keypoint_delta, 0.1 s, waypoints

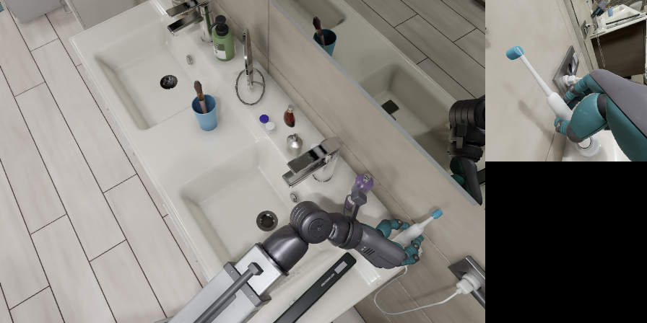R 302 819 235, 76 47 45, 49 4 -87, 20, tips 15 30 122, 23 64 123, 6 66 122, -8 29 64, -17 31 57. Camera 985, -5 89 45, 100 6 0

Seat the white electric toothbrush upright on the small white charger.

R502501499506501487493500511t503521492i499490497m500490496r500500499l501500501
